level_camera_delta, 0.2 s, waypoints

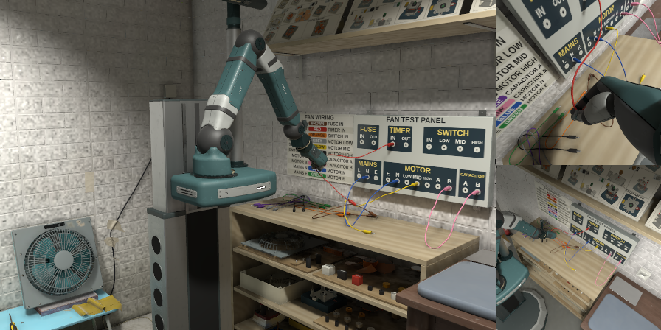R 269 253 1777, -1 58 81, 85 44 -30, 0, tips 11 44 124, 17 49 125, 7 45 63. Base. Camera 457, 0 14 99, 100 1 0

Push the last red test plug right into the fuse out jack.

R522478500502504499500t508528486i505472485m500500500 B500500500
